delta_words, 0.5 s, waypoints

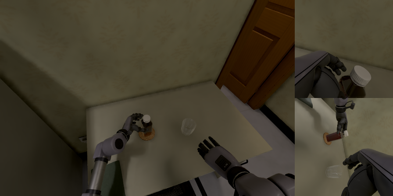R 261 583 195, 36 82 44, -72 -6 70, 96, tips 15 -12 123, 26 106 124, 5 106 125, -16 106 121, -40 102 103. L -22 680 416, 79 52 34, 39 0 -92, 74, tips 15 -2 124, 24 -91 126, 5 -91 125, -15 -91 122, -37 -89 109. Base. Head 3 49. Camera 1547, 0 75 66, 100 0 0

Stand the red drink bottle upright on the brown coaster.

R right 0t500500500i500501500m500500500r500500500l500500500 L left 54 up 60 near 23 close 1t500500500i500500500m500501500r500500500l500500500 B500500500
